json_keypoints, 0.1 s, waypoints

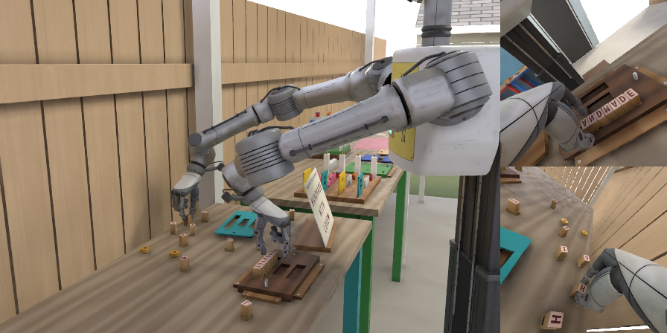R 719 -426 36, 0 0 -100, 56 83 0, 6, tips 16 35 134, 16 68 135, 7 47 79, -11 44 70. L 429 -73 47, 0 0 -100, 94 -35 0, 25, tips 14 -22 134, 16 -80 136, 7 -47 80, -11 -44 71. Base. Camera 448 1145 543, 3 -98 -21, -100 -3 -1
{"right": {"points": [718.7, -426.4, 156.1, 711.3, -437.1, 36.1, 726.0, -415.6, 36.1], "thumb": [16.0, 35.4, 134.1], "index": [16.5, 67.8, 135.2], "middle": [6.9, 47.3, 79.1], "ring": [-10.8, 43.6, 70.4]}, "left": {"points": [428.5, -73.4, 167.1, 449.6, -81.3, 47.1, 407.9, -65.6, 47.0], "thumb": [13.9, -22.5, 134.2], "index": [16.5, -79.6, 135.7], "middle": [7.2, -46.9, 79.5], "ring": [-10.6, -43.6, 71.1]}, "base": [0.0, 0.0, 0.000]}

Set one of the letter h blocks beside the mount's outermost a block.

{"right": {"points": [718.5, -426.2, 160.1, 713.1, -434.7, 40.1, 724.2, -418.0, 40.1], "thumb": [17.0, 45.5, 131.4], "index": [18.6, 58.1, 132.5], "middle": [6.8, 47.1, 77.1], "ring": [-10.8, 43.6, 68.0]}, "left": {"points": [428.5, -73.4, 171.1, 449.7, -81.3, 51.1, 407.9, -65.5, 51.0], "thumb": [14.4, -23.5, 134.1], "middle": [7.1, -47.3, 78.9], "ring": [-10.6, -43.8, 70.8]}, "base": [0.1, -0.1, 0.000]}
